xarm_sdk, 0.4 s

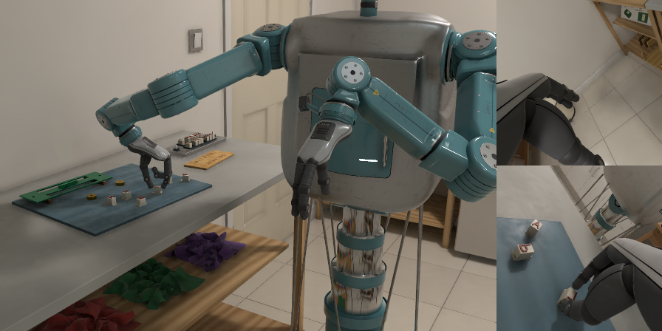R 188 -518 886, 0 0 -100, -42 91 0, 10, tips 15 29 124, 15 64 126, 7 44 74. L 469 56 1047, 0 0 -100, -100 0 0, 96, tips 15 12 123, 21 -106 124, 4 -106 125. Base. Camera 1332 414 1406, -83 -47 -31, -49 87 0
right.set_servo_cartesian([188.4, -517.6, 886.2, -179.9, -0.1, -155.4])
right.set_gripper_position(90)
right.move_thumb(15.1, 28.8, 124.1)
right.move_index(15.0, 64.1, 125.5)
right.move_middle(6.6, 43.8, 74.1)
left.set_servo_cartesian([469.4, 56.0, 1047.0, 180.0, 0.0, -90.0])
left.set_gripper_position(850)
left.move_thumb(15.2, 12.0, 123.1)
left.move_index(21.2, -105.7, 124.2)
left.move_middle(4.1, -106.2, 125.3)
base.move(0.0, 0.0, 0.0)

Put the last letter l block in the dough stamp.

right.set_servo_cartesian([189.3, -517.8, 879.2, -179.9, 0.0, -155.8])
right.set_gripper_position(39)
right.move_thumb(15.1, 31.3, 124.3)
right.move_index(15.3, 59.2, 124.7)
right.move_middle(6.6, 43.9, 74.0)
left.set_servo_cartesian([469.3, 55.9, 1047.0, 180.0, 0.0, -89.9])
base.move(0.0, -0.1, 0.0)
